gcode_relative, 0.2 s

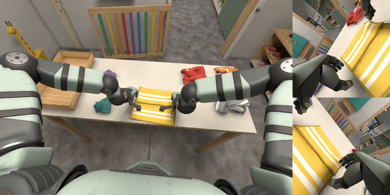R 471 -106 80, 0 1 -100, 100 0 0, 53, tips 13 7 105, 18 72 105, 4 72 105, -11 73 102. L 477 106 83, 0 0 -100, -97 22 0, 44, tips 12 -11 104, 18 -67 105, 3 -67 105, -11 -68 102. Base. Head 5 58. Camera 132 6 685, 52 5 -85, 9 -100 0

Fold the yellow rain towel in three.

T1 G91 G1 X-3.5 Y0.0 Z2.0 A0.0 B-0.3 C0.0 S52.9
T2 G91 G1 X-3.6 Y0.2 Z2.0 A0.0 B-0.3 C0.0 S43.9
